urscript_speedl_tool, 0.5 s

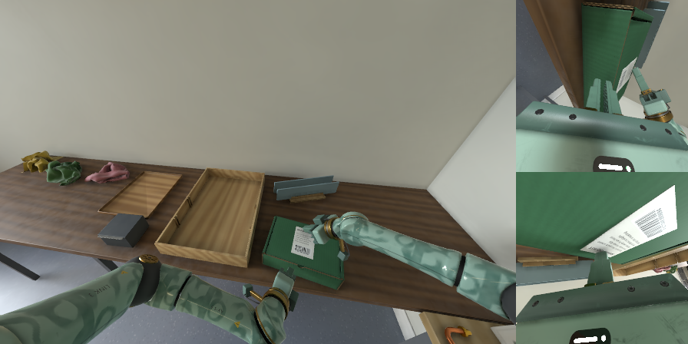R 190 576 404, -41 75 52, -78 1 -62, 0. L 103 600 252, 43 52 74, 27 -86 44, 8. Base. Head 8 37. Camera 672, 0 60 80, 100 0 0

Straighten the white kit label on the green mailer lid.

speedl(in_tool([0.006, 0.002, 0.004, 0.00, 0.00, 0.00]), a=5) # right
rq_move(255) # right
speedl(in_tool([0.031, -0.006, 0.027, 0.05, -0.06, 0.06]), a=5) # left
rq_move(234) # left
set_base([0.000, 0.000, -0.002])
set_head([0.00, 0.00])
